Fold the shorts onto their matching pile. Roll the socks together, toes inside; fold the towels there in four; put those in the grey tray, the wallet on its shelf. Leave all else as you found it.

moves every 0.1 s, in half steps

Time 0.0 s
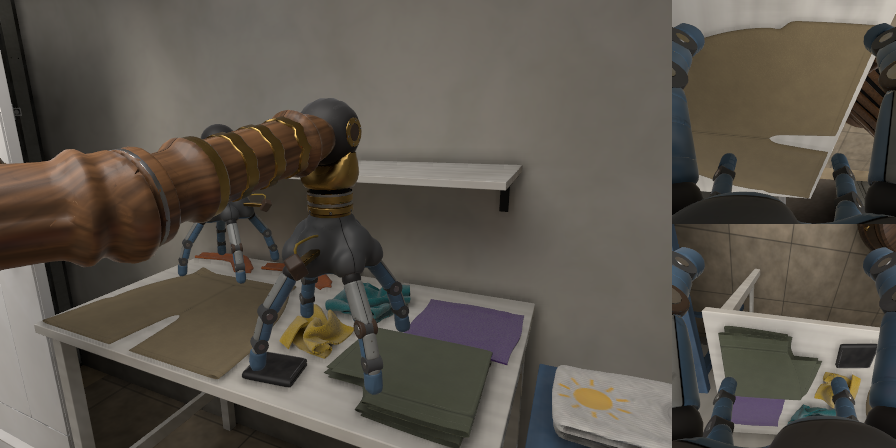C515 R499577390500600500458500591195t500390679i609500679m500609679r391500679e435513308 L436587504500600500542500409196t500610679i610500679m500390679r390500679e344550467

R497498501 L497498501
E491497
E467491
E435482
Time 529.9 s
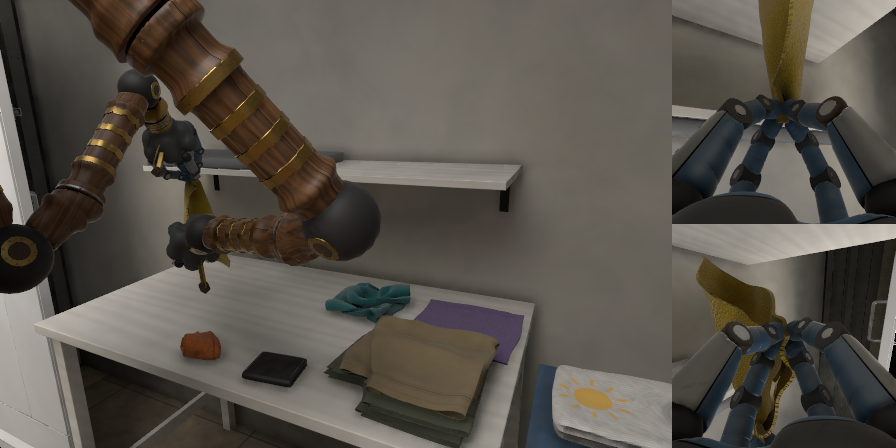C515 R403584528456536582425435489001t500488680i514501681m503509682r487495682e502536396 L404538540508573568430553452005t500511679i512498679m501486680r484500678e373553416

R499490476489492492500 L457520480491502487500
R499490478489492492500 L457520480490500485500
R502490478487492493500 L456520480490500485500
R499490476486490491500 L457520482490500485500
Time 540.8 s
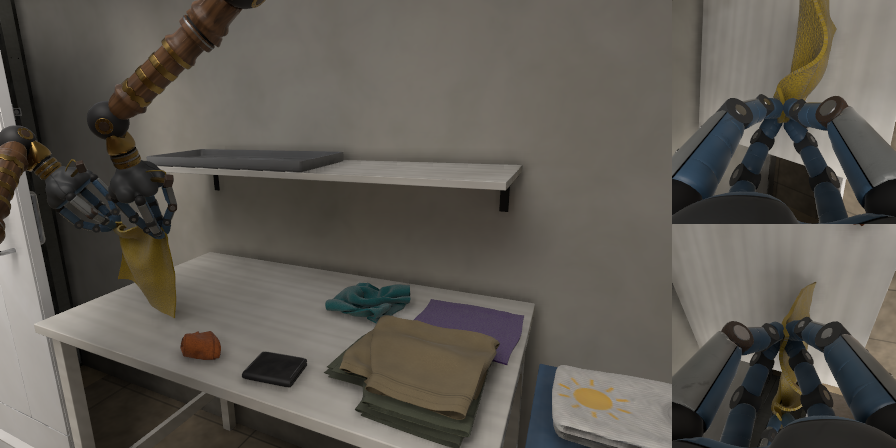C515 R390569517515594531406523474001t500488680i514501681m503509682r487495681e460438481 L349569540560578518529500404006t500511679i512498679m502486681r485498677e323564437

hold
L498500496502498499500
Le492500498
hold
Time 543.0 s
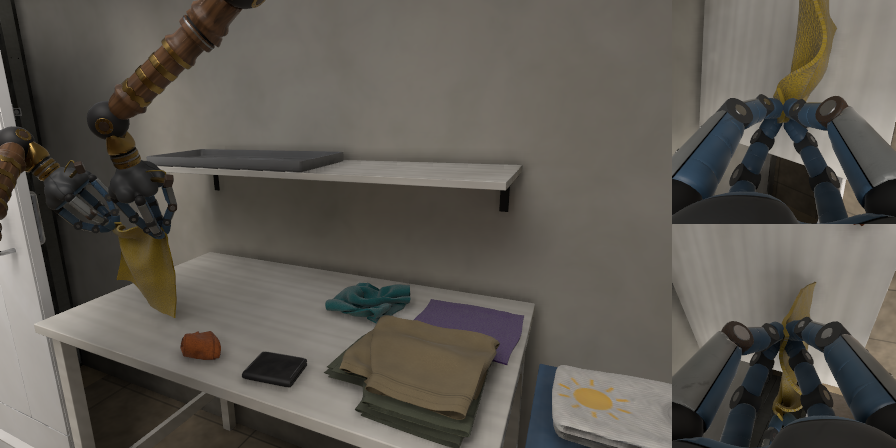C515 R390569517515594531406523474001t500488680i514501681m503509682r487495681e460438481 L348569540560578519530500405006t500511679i512498679m502486681r485498677e322564436

R507498496 L507498496 B499502500
R511498499 L511498499 B497504500
R513498500 L513498500 B496505500
R515498499 L515498499 B496506500
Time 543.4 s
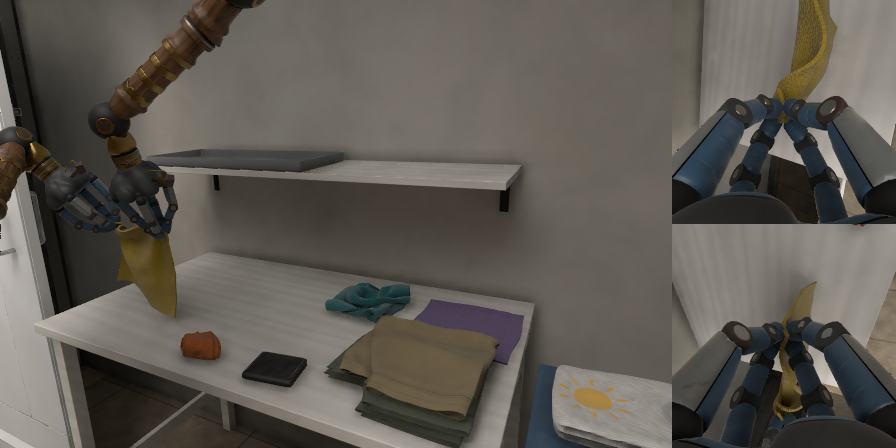C515 R391569517515594531406523474001t500488680i514501681m503509682r487495681e460438480 L349569540560578519530500405006t500511679i512498679m502486681r485498677e321564436

R519498497 L518498500 B495507500
R522500499 L522498499 B494509500
R525498500 L526498498 B493510500
R528498501 L527498499 B492510500
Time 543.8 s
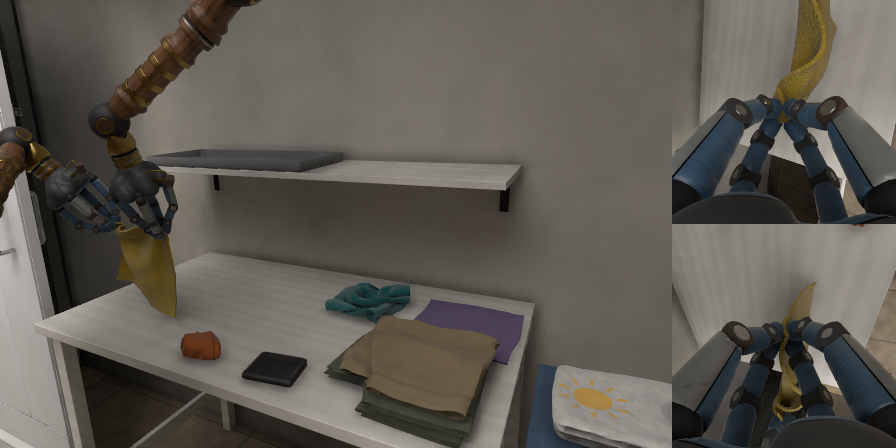C515 R391569517515594531406523474001t500488680i514501681m503509682r487495681e460437478 L349569540560578519530500405006t500511679i512498679m502486681r485498677e317564435

R530498500 L528496501502500499500 B492511500
R531498499e519494492 L531496499 B492512500
R532498501e514488493 L532498501 B491513500
R532498501e522494491 L532500501 B491513500
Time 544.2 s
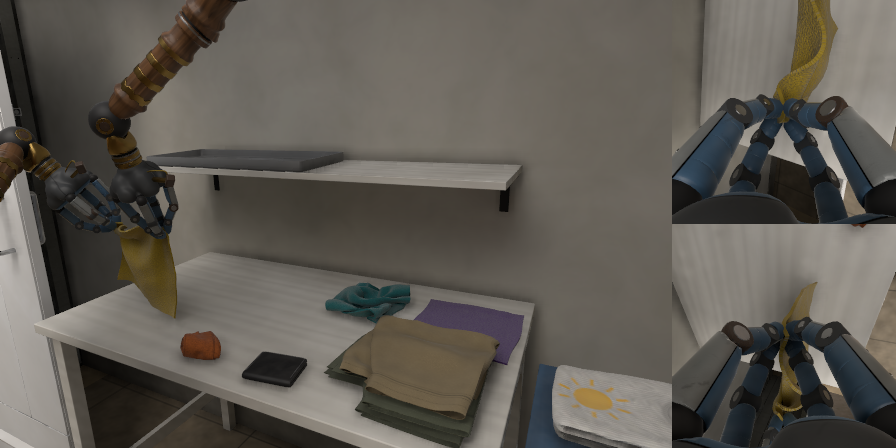C515 R391569517515594531406523474001t500488680i514501681m503509682r487495681e458435476 L349569539560578519530501405006t500511679i512498679m502486681r485498677e311564434

R534498500e524498490 L532498501 B491513500
R534498500 L534496500 B491513500
R534498500 L534498500 B491513500
R532498501 L531498499 B491513500
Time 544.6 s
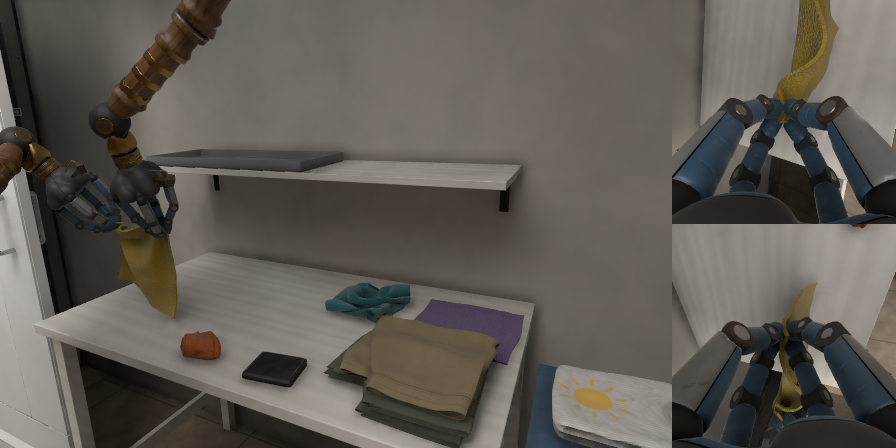C515 R391568517515594531406523474001t500488680i514501681m503509682r487495681e456434472 L349569540560578520530501405006t500511679i512498679m502486681r485498677e305564434

R530500500 L531498499 B491512500
R530498500 L530496500 B491512500
R530498500 L528496501 B492511500
R527498499 L525498500 B493511500
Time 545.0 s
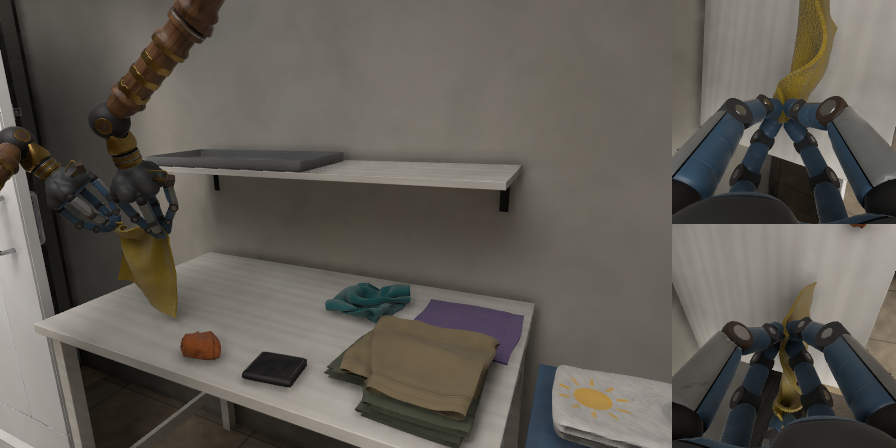C515 R391569517515594531406523474001t500488680i514501681m503509682r487495681e455433469 L349569539560578520530501405006t500511679i512498679m502486681r485498677e299564434

R525498500 L525500500 B494510500
R522498499e506494494 L522498499 B494508500
R518498500 L520498499 B495507500
R517498498 L517496498 B496506500
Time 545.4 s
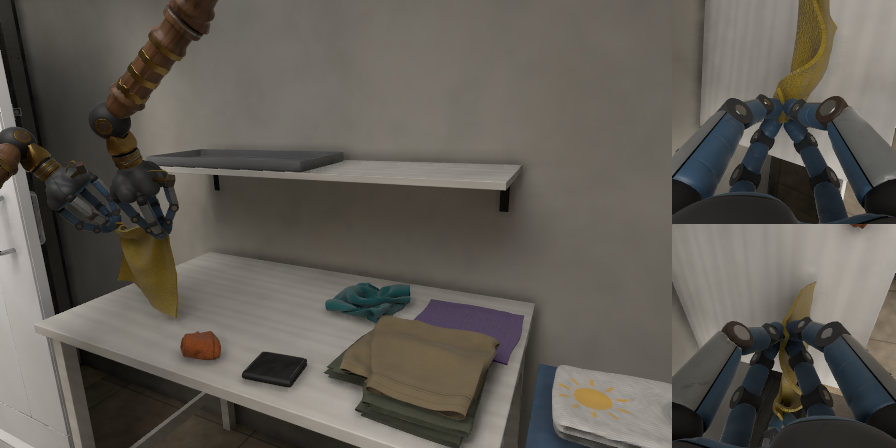C515 R391568517515594531406523474001t500488680i514501681m503509682r487495681e452432467 L349569539560578519530501405006t500511679i512498679m502486681r485498677e295564435

R512498498 L511496499 B496505500
R508500498 L508498498 B497503500
R504500495 B499502500
R503498496
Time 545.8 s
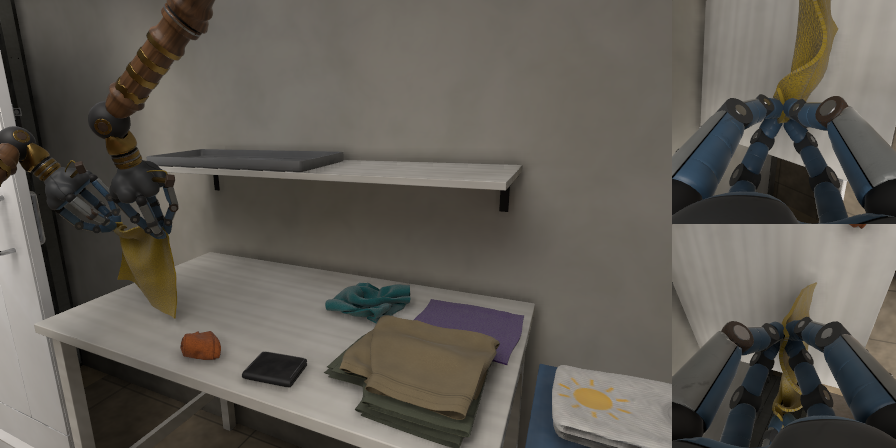C515 R391569517515594531406523474001t500488680i514501681m503509682r487495681e452432466 L349569539560577520530501405006t500511679i512498679m502486681r485498677e293564435

hold
hold
L501498497
hold
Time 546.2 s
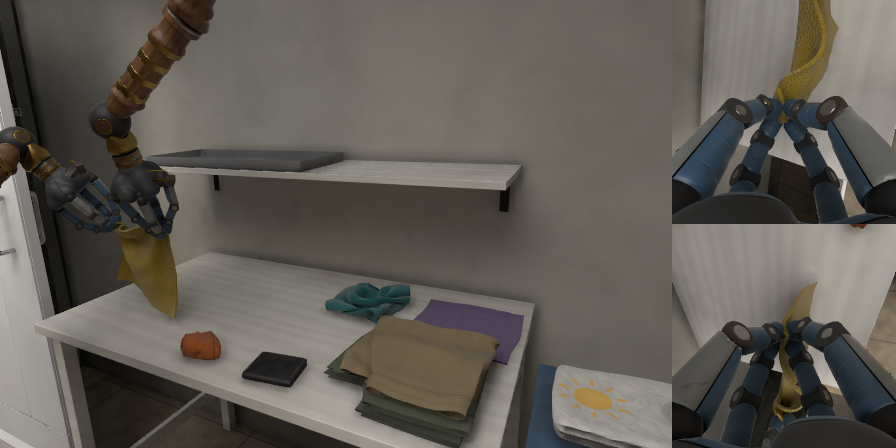C515 R391569517515594531406523474001t500488680i514501681m503509682r487495681e452432466 L349569539560577520530501405006t500511679i512498679m502486681r485498677e293564435

hold
hold
hold
R501500497500498500500e508512498 L499502494499500498500
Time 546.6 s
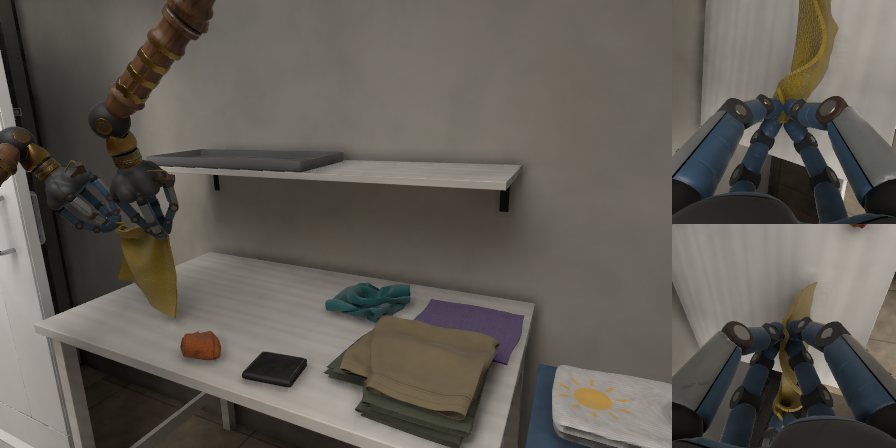C515 R391568517515594531406523474001t500488680i514501681m503509682r487495681e452432466 L349569539560577520530501405006t500511679i512498679m502486681r485498677e293564435

R502504495497496499500e516522496 L497504490495498496500
R502506492496494497500e516526496 L496508484492496493500
R503508494496494497500 L494510480490496490500
R502508495496494497500 L492514481490498490500
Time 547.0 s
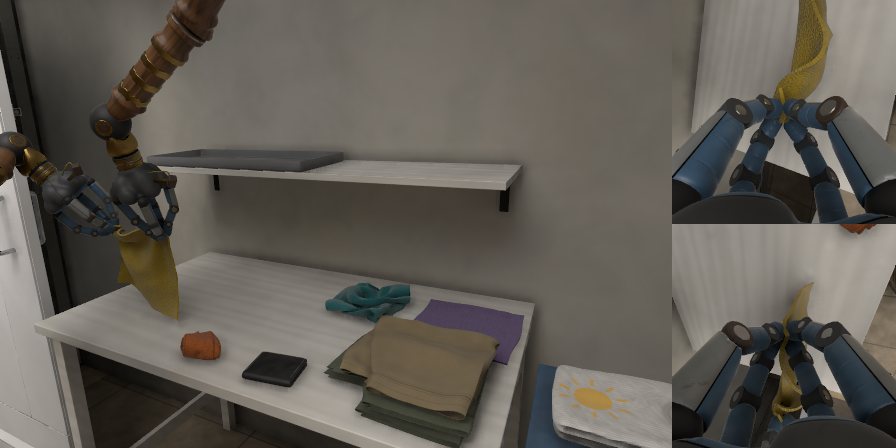C515 R391570516515595529407523470001t500488680i514501681m502509682r487495681e454436465 L349571537563576517532495405006t500511679i512498679m502486681r485498677e292564432

R502508495496492497500 L492514481490498490500
R501508493496492497500 L494512480490498490500
R502508492496492497500 L494512480490496490500
R502508492496492497500e508516498 L493514479488496490500
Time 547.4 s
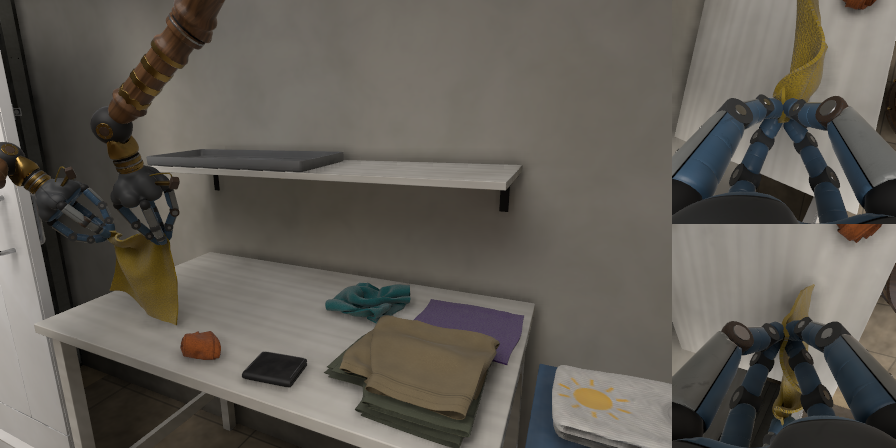C515 R392572515515595527410524464001t500488680i514501681m502509682r487495681e453436466 L347574533569571512533484407006t500511679i512498679m502486681r485498677e292565428

R502508492496494497500e512524496 L493514479488498490500
R502508492496494497500e512526496 L494512480490498490500
R502508492496492497500e510524497 L494512480489496488500
R503508494496492497500e506516499 L494514480489496488500
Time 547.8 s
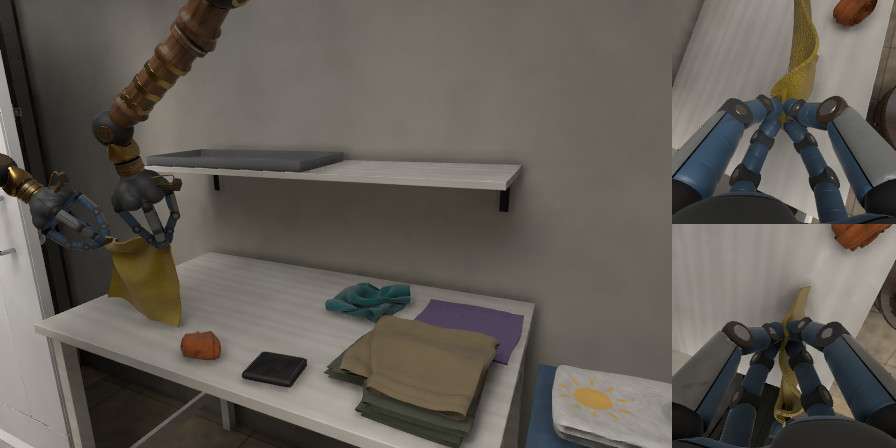C515 R392574514515596524413525458001t500488680i513501680m502509682r487495681e456441465 L346577529575566508533473410006t500511679i512498679m502486680r485498677e291565424

R501510493496492497500e503510501 L494514480490498490500
R501510493496492497500e495506503 L492514481490498490500
R501508493496492497500e495504503 L492514481488496490500e499502489
R501508493496492497500e499504503 L494512480488496490500
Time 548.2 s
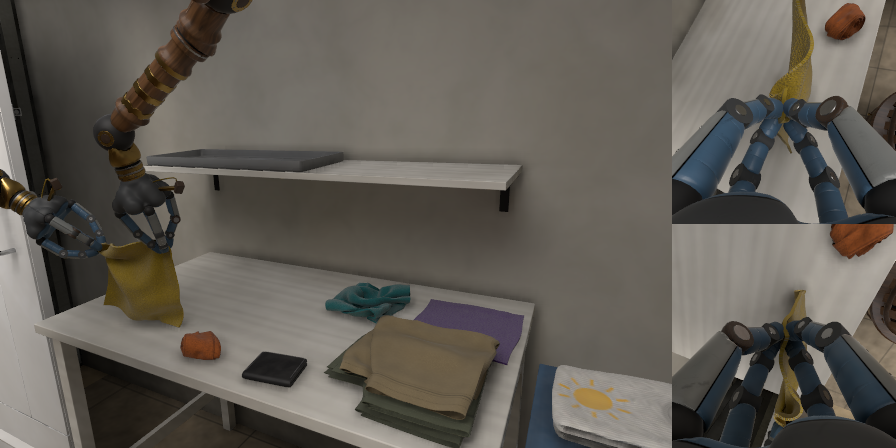C515 R392577513516596522416525452001t500488680i513501680m502509682r487495681e455443465 L344581525580560505533463413006t500512679i512498679m502486681r485498677e291565421

R503508494496494497500e496502505 L494512480490498490500e500494487
R502510492495494498500 L493516479490498490500
R501506493495492498500 L494514480491498491500
R502504495497492499500e500510500 L495510482491498491500
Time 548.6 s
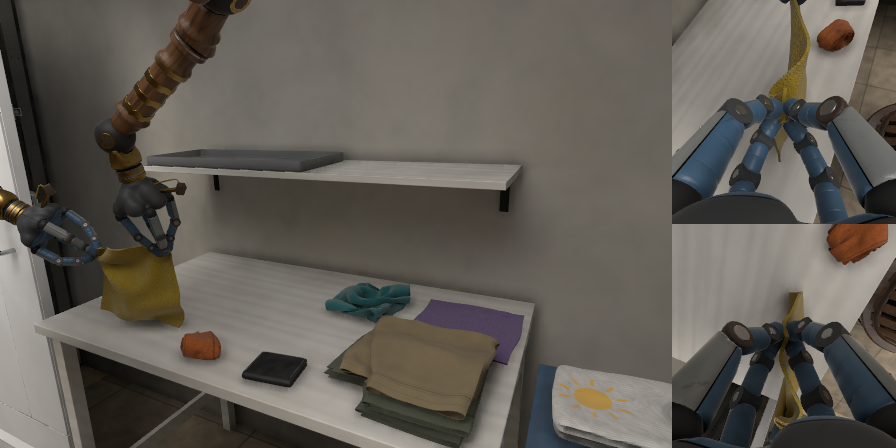C515 R393579512516597520419524446001t500488680i513501680m502509683r487495681e454443466 L343584521584554502532454417006t500512679i512498679m502486680r485498677e291565417

R503508494499494498500e509520495 L496510484491498491500
R503504494499496498500e513526495 L496508488493498495500e502496495
R500502496497498499500e513524495 L497504490495498496500e500488496
Re504514498
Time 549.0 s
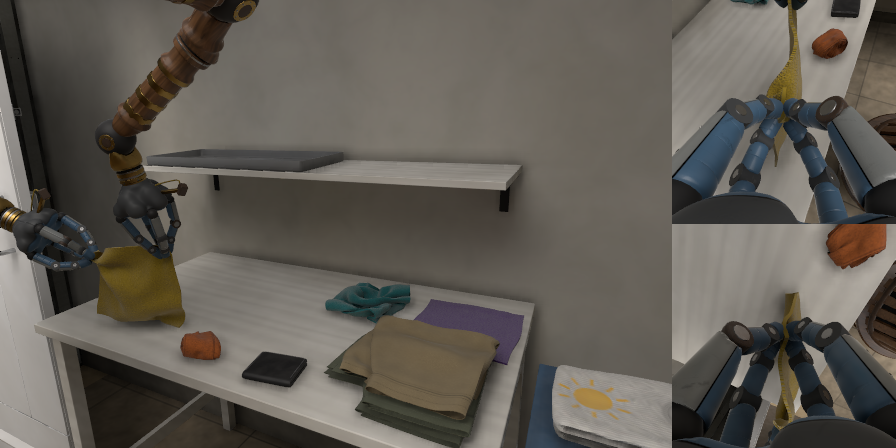C515 R393580511516597519421524443001t500488680i513501680m502510683r487495681e456447465 L342585519587550501530448420006t500512679i512498679m502486680r485498677e291564415

Le501502502
Re500500500
L501498497
hold
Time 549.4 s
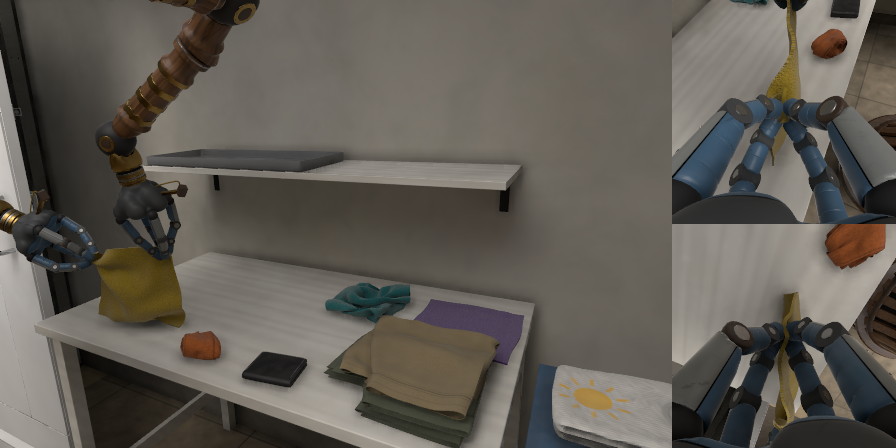C515 R393580511516597518421524443001t500488680i513501680m502510683r487495681e456448465 L342586518587550500530448420006t500512679i511498679m502486681r485498677e291565415

hold
hold
R501498497
hold
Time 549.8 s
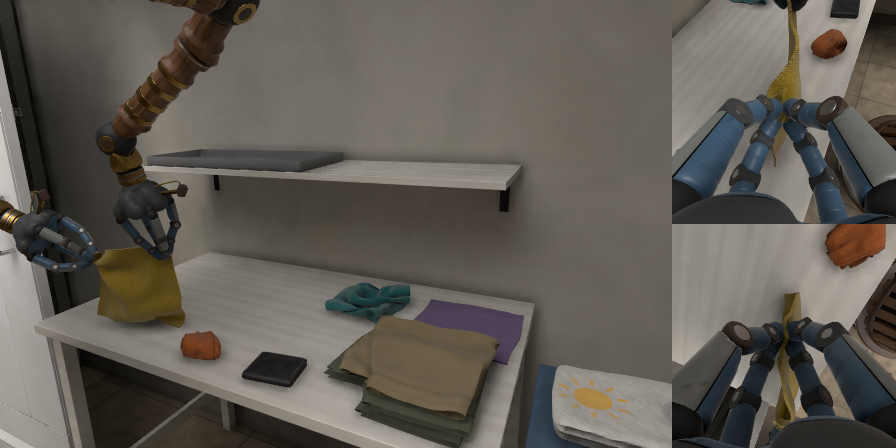C515 R393580511516597518421524443001t500488680i513501680m502510683r487495681e456448465 L342586518587550500530448420006t500512679i511498679m502486681r485498677e291565415

hold
hold
hold
hold
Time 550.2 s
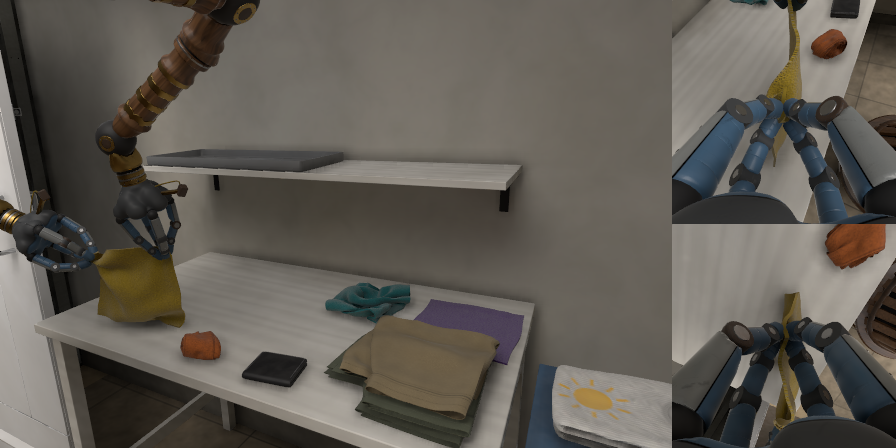C515 R393580511516597518421524443001t500488680i513501680m502510683r487495681e456448465 L342586518587550500530448420006t500512679i511498679m502486681r485498677e291565415

hold
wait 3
R501488497 L501494497
R501476497 L501490497
R499464498 L501486497499500498500
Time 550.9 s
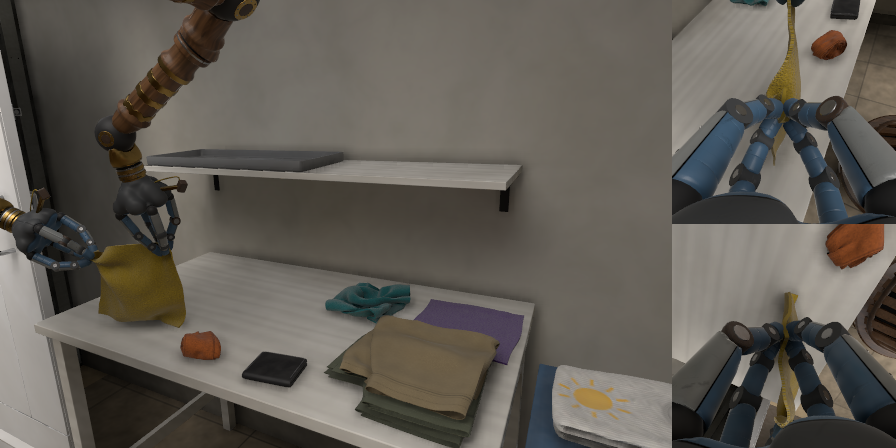C515 R393577512516597519421524443001t500488680i513501680m502510683r487495681e457446465 L342584518587550500530448420006t500512679i511498679m502486681r485498677e291565415

R499456498499498498500 L501482497
R499454498 L502482499501502497500
R497452499499500498500 L502484499500502496500
R497452499e496464497 L504486498498500496500
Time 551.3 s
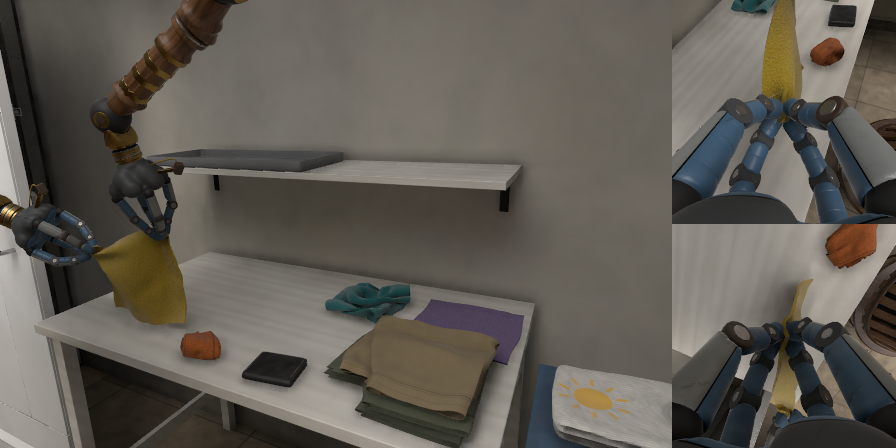C515 R392567512517597518422525443001t500488680i513501680m502510683r487495681e457439464 L343581519588548499528446420006t500512679i511498679m502486681r485498677e291565416

R496452500 L504488500
R494452501497500499500 L504492500499500498500
R496452500 L504494498500500496500
R494452501 L506496499500500496500
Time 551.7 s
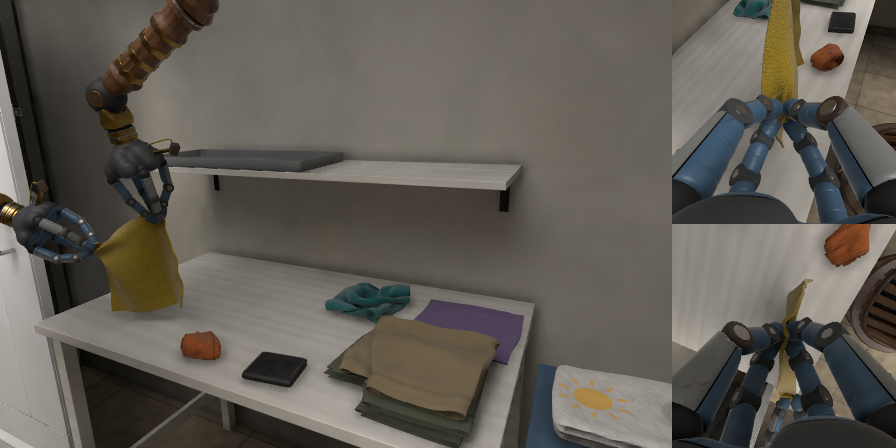C515 R391556513518597517422524442001t500489680i513501680m502510683r487495681e457432463 L344579519589545499527445421006t500512679i511498679m502486681r486498677e291565417

R494452501499500498500 L508498498499502494500
R490454503e488468499 L511500499499502494500
R487454505 L513502500499500494500
R485454506 L516502501499500494500
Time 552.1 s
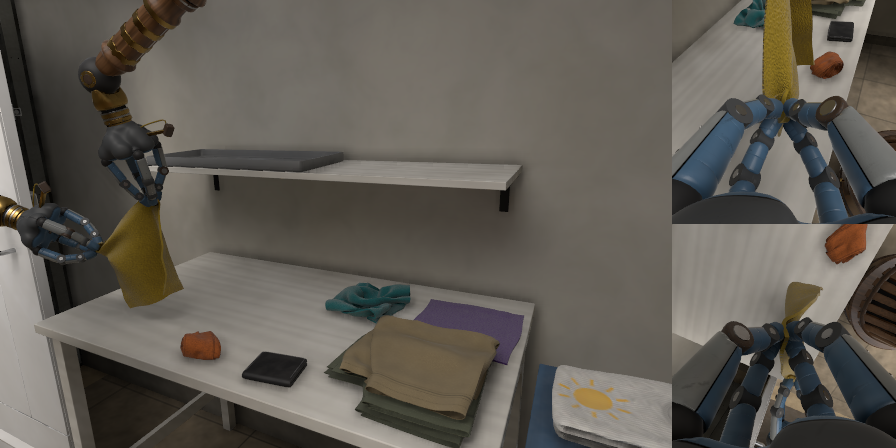C515 R389546514518597517422525442001t500489680i513501680m502510683r487495681e455425462 L347580519591541498524443421006t500512679i511498679m502486681r486498677e291564417

R485456506497500499500 L518504500499500494500
R485456506 L521504500499500494500
R483456507e485478501 L522506499499500494500
R485460506e485480501 L521506500500500496500
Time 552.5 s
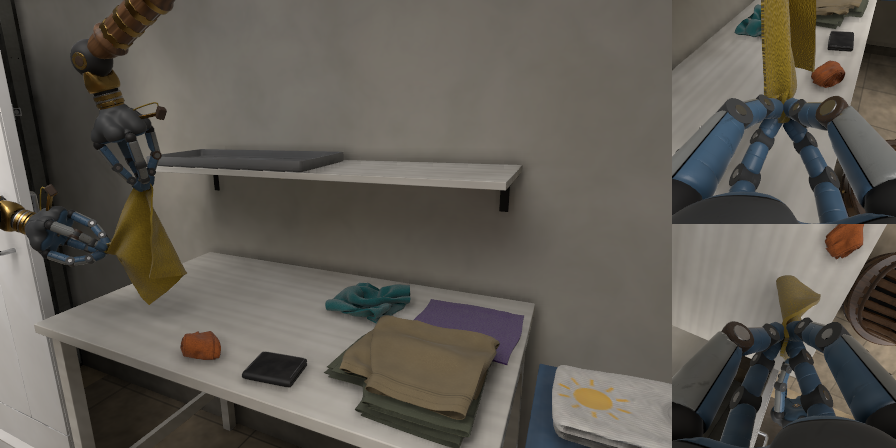C515 R385538516519597515422524442001t500489680i513502680m502510683r487496681e453420462 L351581520593537497521442422006t500512679i511498679m502486680r486498677e291565418

R485466506499500498500e499504503 L518508500500500496500
R488474504e505520504 L513506500
R495480503e510520502 L511506499
Re503508501 L505506497500500500500
